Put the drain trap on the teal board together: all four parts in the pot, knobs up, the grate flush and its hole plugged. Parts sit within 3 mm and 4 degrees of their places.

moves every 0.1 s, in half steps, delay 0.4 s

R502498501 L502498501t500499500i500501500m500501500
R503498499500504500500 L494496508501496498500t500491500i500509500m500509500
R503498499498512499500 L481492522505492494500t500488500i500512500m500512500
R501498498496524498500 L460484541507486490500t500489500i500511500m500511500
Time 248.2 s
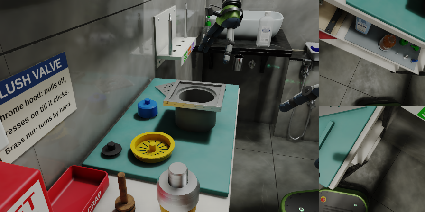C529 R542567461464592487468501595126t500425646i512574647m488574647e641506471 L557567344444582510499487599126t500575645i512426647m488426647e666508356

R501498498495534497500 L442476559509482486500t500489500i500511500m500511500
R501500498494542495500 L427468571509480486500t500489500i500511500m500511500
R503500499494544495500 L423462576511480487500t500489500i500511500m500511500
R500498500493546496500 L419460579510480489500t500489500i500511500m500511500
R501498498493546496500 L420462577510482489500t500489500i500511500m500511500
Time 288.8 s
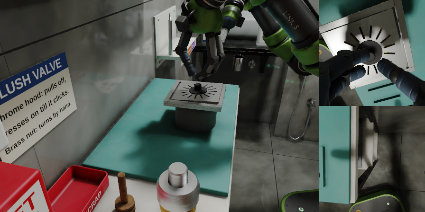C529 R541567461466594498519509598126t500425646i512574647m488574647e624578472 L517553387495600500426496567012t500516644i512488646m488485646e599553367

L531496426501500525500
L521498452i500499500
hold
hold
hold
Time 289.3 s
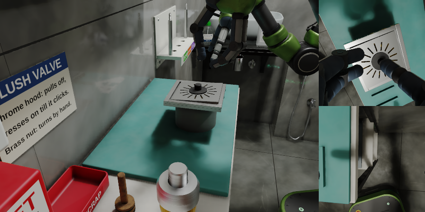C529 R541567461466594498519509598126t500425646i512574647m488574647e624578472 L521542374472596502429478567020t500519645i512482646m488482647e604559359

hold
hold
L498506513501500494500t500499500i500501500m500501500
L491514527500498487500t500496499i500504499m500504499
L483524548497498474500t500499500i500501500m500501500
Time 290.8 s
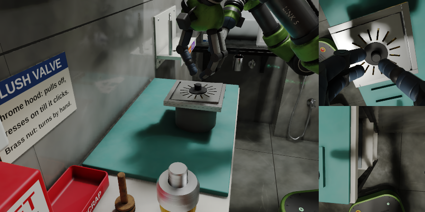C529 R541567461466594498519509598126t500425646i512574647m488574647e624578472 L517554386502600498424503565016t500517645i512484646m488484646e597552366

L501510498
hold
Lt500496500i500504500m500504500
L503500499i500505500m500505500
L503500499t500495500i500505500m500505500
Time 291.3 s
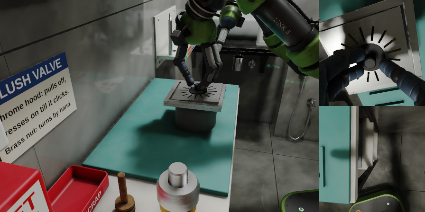C529 R541567461466594498519509598126t500425646i512574647m488574647e624578472 L517561388506600498424506565017t500518645i512484647m488484647e598552368

Lt500495500i500505500m500505500
L503500499t500495500i500506500m500506500
Lt500499499i500502499m500502499
Lt500495497i500504497m500504497
Lt500491495i500507496m500507496
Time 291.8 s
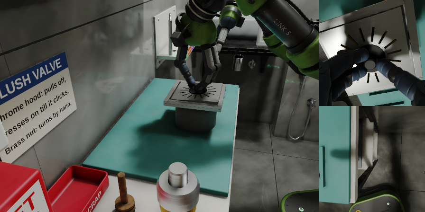C529 R541567461466594498519509598126t500425646i512574647m488574647e624578472 L517561388506600498424505565008t500513646i512488647m488488647e598552367

Lt500489496i500508497
Lt500490496
hold
Lm500507497
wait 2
L503494499504498506500
L500490500505498512500
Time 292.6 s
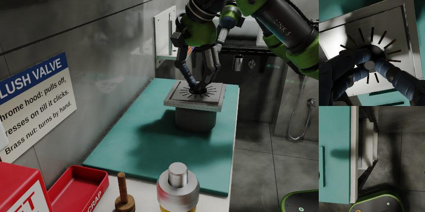C529 R541567461466594498519509598126t500425646i512574647m488574647e624578472 L517561388506600498424506565005t500512645i512490646m488490646e598553367

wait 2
L502500501
L502504501
L502510501
L503512499
hold
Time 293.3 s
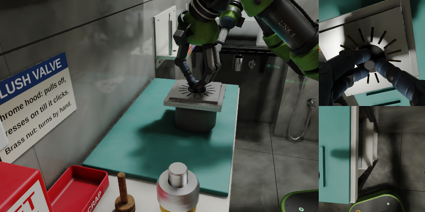C529 R541567461466594498519509598126t500425646i512574647m488574647e624578472 L516560388501600500423500564005t500512645i512490646m488490646e600554367

hold
L503508499500500500500
hold
hold
L502502496
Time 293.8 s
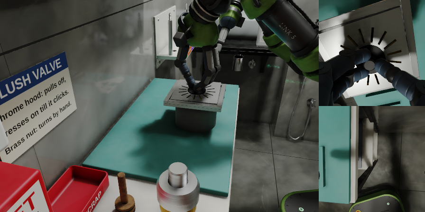C529 R541567461466594498519509598126t500425646i512574647m488574647e624578472 L516562388500600500423500564004t500511644i512490646m488490646e600555367

L500500496
L500502496
L502508496
hold
hold
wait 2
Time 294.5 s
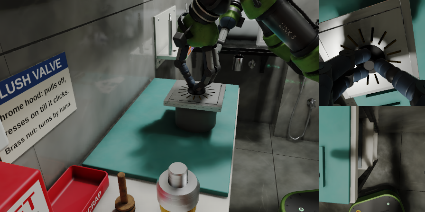C529 R541567461466594498519509598126t500425646i512574647m488574647e624578472 L516562388500600500423500564004t500511644i512490646m488490646e600555367

L504500497t500496498i500504498m500504499
L504498497t500501500i500500501m500501500
Lt500501500i500498500m500498500
Lt500502500i500497500m500497500
Lt500503500i500496500m500496500
Li500496500m500496500
Lt500502500i500496500m500496500
Li500496500
L503486499t500503500i500496500m500497500
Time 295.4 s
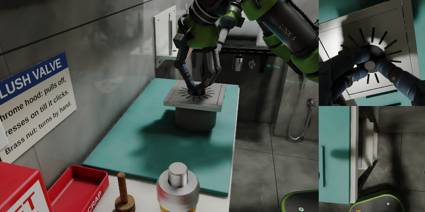C529 R541567461466594498519509598126t500425646i512574647m488574647e624578472 L516562388500600500423500564009t500514645i512489646m488488646e600555367

L503466499
L504440495501500507500i500498500
L509416491500500518500m500499500
L513408478500500527500t500501500
L519414460501500530500t500501501m500499501
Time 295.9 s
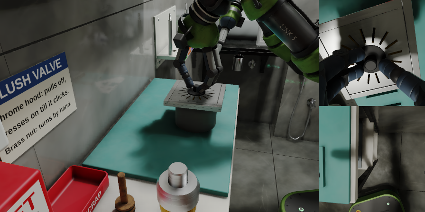C529 R541567461466594498519509598126t500425646i512574647m488574647e624578472 L516561388500600500423500564018t500518645i512483646m488483646e600555367

L527436440502500532500
L534462416502500532500
L536482408502500532500
L534492416502500528500
L525496439501500521500
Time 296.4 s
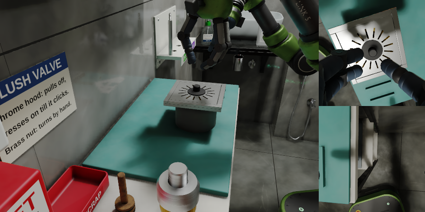C529 R541567461466594498519509598126t500425646i512574647m488574647e624578472 L518546384486599501424489564021t500520645i512482646m488481646e599553366

L515498465
hold
hold
hold
hold
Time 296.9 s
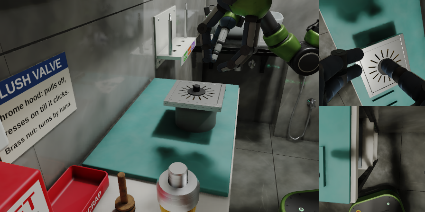C529 R541567461466594498519509598126t500425646i512574647m488574647e624578472 L523542368467594503428473564022t500520646i512482646m488481647e607562357

hold
hold
hold
hold
hold
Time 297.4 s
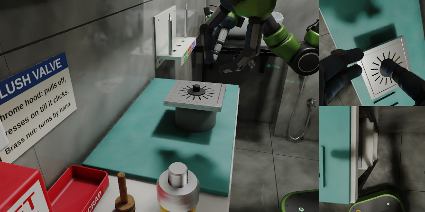C529 R541567461466594498519509598126t500425646i512574647m488574647e624578472 L523542367466594502428472564022t500520646i512482646m488481647e608563356

hold
hold
hold
hold
hold
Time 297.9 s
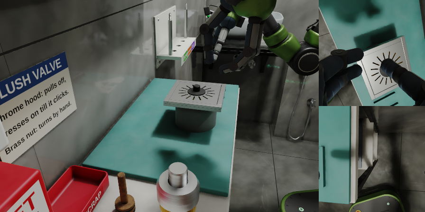C529 R541567461466594498519509598126t500425646i512574647m488574647e624578472 L523542367466594502428472564022t500520646i512482646m488481647e608563356

done
